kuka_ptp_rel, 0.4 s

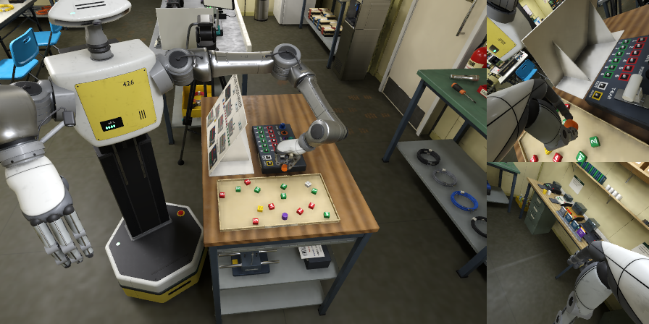R joints 79 66 -37 102 -107 98 -133, 605 -222 423, 0 0 -100, 100 0 0, 104, tips 9 -10 133, 25 112 135, 7 113 135, -11 113 131. L joints 59 81 -76 80 -59 97 40, 477 449 129, 1 0 -100, 84 54 1, 5, tips 16 -35 134, 18 -65 135, 7 -47 71, -11 -45 63. Torso joints 786. Base. Camera 1033 -152 899, -59 43 -69, 57 82 3

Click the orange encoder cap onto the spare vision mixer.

R: PTP_REL {A1 -0.01, A2 -0.04, A3 -0.03, A4 -0.09, A5 -0.03, A6 -0.04, A7 -0.06}
L: PTP_REL {A1 -5.61, A2 12.65, A3 0.54, A4 6.06, A5 0.76, A6 -0.37, A7 -8.13}
L: GRIP(0.0)
L: SET_index({index_x 0.9, index_y -1.1, index_z 0.7})
L: SET_middle({middle_x 0.1, middle_y -1.1, middle_z -3.7})
L: SET_ring({ring_x 0.0, ring_y -1.4, ring_z -2.5})
